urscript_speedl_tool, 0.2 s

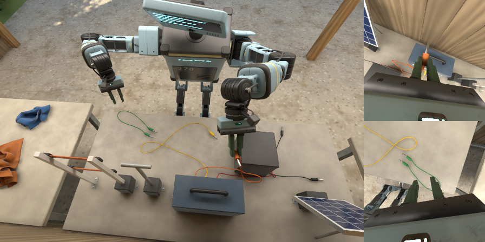R -351 766 579, 11 94 -33, -94 0 -34, 31. L 166 585 218, 5 72 -69, -100 -1 -9, 13. Base. Camera 997, -2 86 50, 100 2 0

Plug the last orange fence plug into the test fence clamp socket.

speedl(in_tool([0.000, 0.000, 0.000, 0.00, 0.00, 0.00]), a=5) # right
rq_move(184) # right
speedl(in_tool([-0.212, 0.117, 0.045, 0.10, -0.38, -0.09]), a=5) # left
rq_move(255) # left
set_base([0.000, 0.000, 0.00])
